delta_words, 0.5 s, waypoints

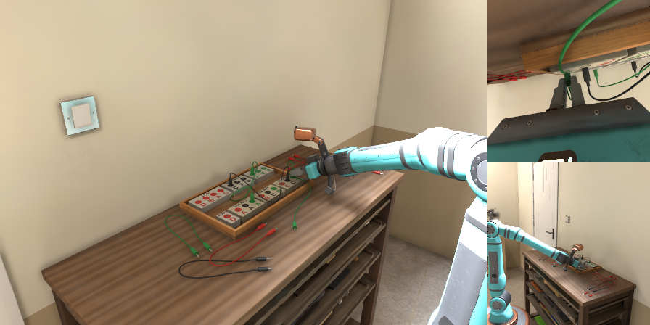R 180 574 1190, -65 45 61, -68 0 -73, 10. Base. Camera 632, -1 41 91, 100 1 0

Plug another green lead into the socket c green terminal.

R down 2 away 1 tipaway 0 close 10 B500500500
